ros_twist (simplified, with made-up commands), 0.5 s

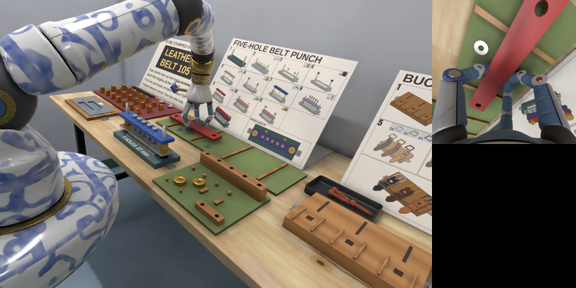R 615 202 23, -1 1 -100, 100 1 -1, 27, tips 0 -36 147, 5 13 140, -6 13 140. Base. Camera 29 -448 386, 66 61 -44, 72 -69 10

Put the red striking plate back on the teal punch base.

twist: {linear: {x: -0.037, y: 0.002, z: 0.162}, angular: {x: 0.00, y: 0.00, z: 0.00}}
gripper: {position: 0.012}
thumb: {thumb_x: 0.000, thumb_y: 0.000, thumb_z: 0.000}
index: {index_x: 0.000, index_y: 0.000, index_z: 0.000}
middle: {middle_x: 0.000, middle_y: 0.000, middle_z: 0.000}
cmd_vel: {linear: {x: 0.000, y: 0.000}, angular: {z: 0.000}}
